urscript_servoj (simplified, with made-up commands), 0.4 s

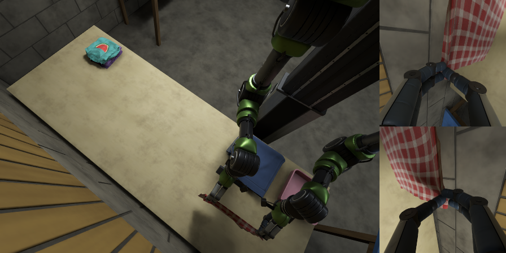R joints -14 -5 119 -3 -104 16, 532 -142 336, 77 -3 -64, 64 -3 77, 0, tips 0 -3 142, 12 6 143, -12 17 147. L joints -22 -1 115 -3 -104 18, 540 84 337, 77 -3 -64, -64 2 -77, 0, tips 0 8 145, 12 -2 146, -12 -3 147. Torso joints 845. Base. Camera 610 -275 1113, -34 -12 -93, -54 84 8
right: servoj([-0.2524, -0.0855, 2.0722, -0.0526, -1.8123, 0.2748])
right: rq_move(255)
right: set_thumb([0.000, -0.003, 0.142])
right: set_index([0.012, 0.006, 0.143])
right: set_middle([-0.012, 0.017, 0.147])
left: servoj([-0.3773, -0.0241, 2.0106, -0.0581, -1.8166, 0.3184])
left: rq_move(255)
left: set_thumb([0.000, 0.008, 0.145])
left: set_index([0.012, -0.002, 0.146])
left: set_middle([-0.012, -0.003, 0.147])
set_torso([0.845])
set_base([0.000, 0.000, 0.0000])

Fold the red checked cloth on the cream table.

right: servoj([-0.2187, 0.0249, 1.9808, -0.0492, -1.8330, 0.2441])
right: set_thumb([0.000, 0.003, 0.139])
right: set_index([0.012, -0.005, 0.137])
right: set_middle([-0.012, 0.018, 0.147])
left: servoj([-0.3398, 0.0826, 1.9162, -0.0547, -1.8301, 0.2844])
left: set_thumb([0.000, -0.017, 0.131])
left: set_index([0.012, 0.015, 0.137])
left: set_middle([-0.012, 0.015, 0.136])
